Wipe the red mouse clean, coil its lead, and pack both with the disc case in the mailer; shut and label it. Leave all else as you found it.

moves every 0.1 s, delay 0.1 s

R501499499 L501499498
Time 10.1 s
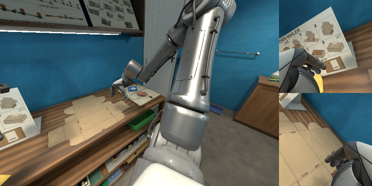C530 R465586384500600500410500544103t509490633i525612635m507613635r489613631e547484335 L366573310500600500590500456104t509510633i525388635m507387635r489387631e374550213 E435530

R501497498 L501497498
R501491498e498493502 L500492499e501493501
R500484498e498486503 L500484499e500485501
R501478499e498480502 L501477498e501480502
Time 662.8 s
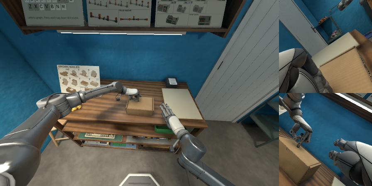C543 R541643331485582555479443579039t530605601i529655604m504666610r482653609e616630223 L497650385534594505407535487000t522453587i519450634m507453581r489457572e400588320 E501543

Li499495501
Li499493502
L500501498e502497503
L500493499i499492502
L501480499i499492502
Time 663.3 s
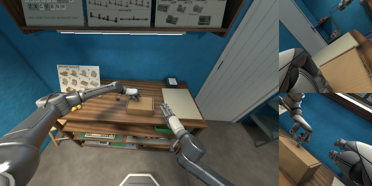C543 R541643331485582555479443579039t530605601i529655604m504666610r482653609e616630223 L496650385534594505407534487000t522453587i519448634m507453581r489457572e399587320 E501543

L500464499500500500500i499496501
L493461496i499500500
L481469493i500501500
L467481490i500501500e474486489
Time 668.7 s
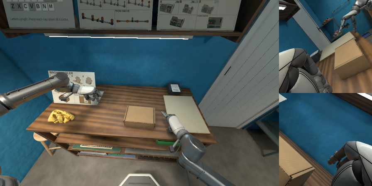C543 R541643331485582555479443579071t509492634i516612634m507547581r489543575e616630223 L424629367534594505407534487000t522453587i519449634m507453581r489457572e356568285 E501543

R527496529505513490500t501509500i500493501
R537495541508518487500t502511500i500490501
R540495544508520485500t502510500i500490500e482513526
R541495544508521485500t502510500i500490500e482512531
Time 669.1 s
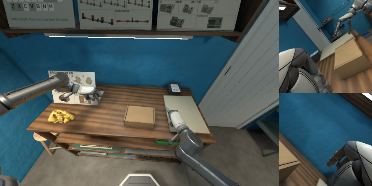C543 R552642342503579561484440578059t510500634i516604636m507547581r489543572e612634228 L424629367534594505407534487000t522453587i519449634m507453581r489457572e356568285 E501543

R541494544509521485500t502510500i500490500e481511533
R542494544508513495500t502511500i500490500e494502526
R546493544508501510500t502511501i500490500e514490516
R547494542508494519500t501504500i500490500e521486508
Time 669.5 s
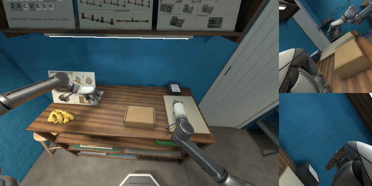C544 R570639361532569565493433574040t512512634i516591636m507547581r489543572e607637240 L424629366534594505407534487000t522453587i519449634m507453581r489457572e356568284 E501543

R543497540508491521500t500502500i500495500
R532501536506493515500i500496500
R519507532503497507500
R508510530t500502500
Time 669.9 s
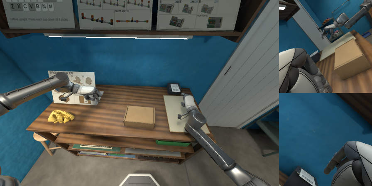C543 R586639379508567574504426567031t513518634i516583636m507547581r489543572e612633244 L424629366534594505407534487000t522453587i519449634m507453581r489457572e356568284 E501543

R504513528i500495500m500500499
R503514527t501509499i501489498m500500497r500501497e481506525
R503513527t500501500i500501500m500499500r501500500e479505526
R503513527i500504500m500500501r500500501
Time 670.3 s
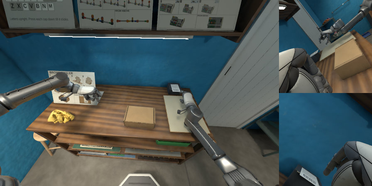C544 R589644392506567574505426567025t514521634i517577635m507547579r489543571e605636253 L424629366534594505407534487000t522453587i519449634m507453581r489457572e356568284 E501543

R502513527i499506501
R501510519
R500504508
hold
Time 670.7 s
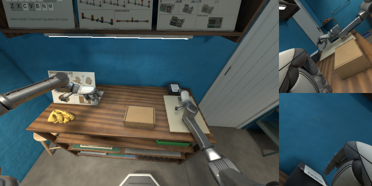C544 R590650403506567574505426567027t514520634i516581636m507547580r489543572e594639263 L424629366534594505407534487000t522453587i519449634m507453581r489457572e356568284 E501543

hold
hold
hold
R502501511499500500500t501503500i500497500
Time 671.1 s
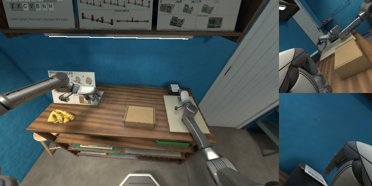C544 R589650403506567574505425566027t514520634i516581636m507547580r489543572e593639263 L424629366534594505407534487000t522453587i519449634m507453581r489457572e356568284 E501543

R503503522497500500500t500502500i500498500
R503504526497501501500t501507499i501494499m500500499r500500499
R503503523t500501500i500498500m499500500
R502501519i500499500m500500501
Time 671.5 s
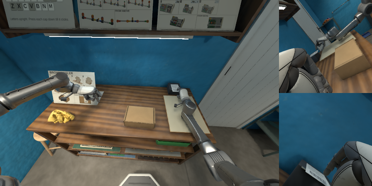C544 R591651411506569572506427569023t514523634i516579636m507547580r489543572e591637271 L424629366534594505407534487000t522453587i519449634m507453581r489457572e356568284 E501543

R501499515t500503499i500495499m500500499
R501498508t500500501i499498500m501500500r500500501
Rt500501500i500498500
Rt500506499i500495499m500500499r500500499
